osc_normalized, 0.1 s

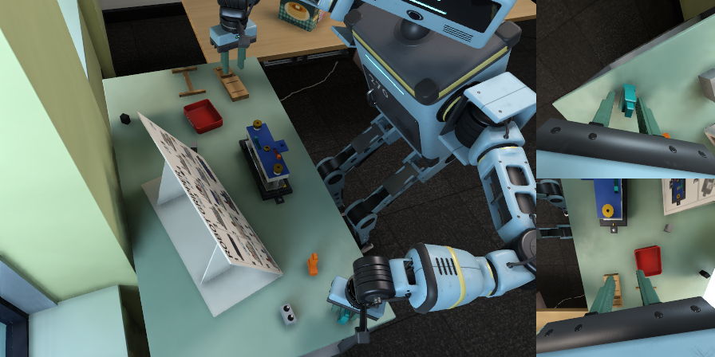R 519 -217 224, 0 0 -100, 99 12 0, 37. L 519 443 15, 0 0 -100, 68 -73 0, 36. Base. Camera 857 549 874, -32 -49 -81, -89 44 9

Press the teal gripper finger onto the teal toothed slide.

[0.000, 0.000, 0.000, 0.000, 0.000, 0.000, 0.33, 0.000, 0.000, 0.000, 0.000, 0.000, 0.000, 0.35, 0.000, 0.000, 0.000]
